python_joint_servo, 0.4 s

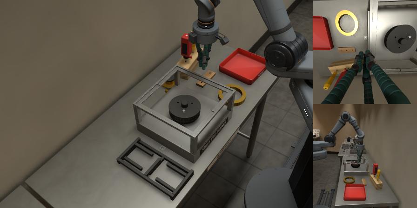R joints 13 32 26 118 -10 40 -57, 441 -267 212, 1 0 -100, -1 100 0, 10. Torso joints 860. Base. Camera 609 791 1087, 3 -69 -72, -100 3 -7
arm.servo_j([0.234, 0.564, 0.462, 2.067, -0.168, 0.703, -1.001])
arm.gripper.move(0.010)
torso.move(0.860)
base.move(0.000, 0.000, 0.000)

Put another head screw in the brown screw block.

arm.servo_j([0.384, 0.632, 0.689, 1.882, -0.171, 0.652, -1.069])
arm.gripper.move(0.000)
torso.move(0.859)
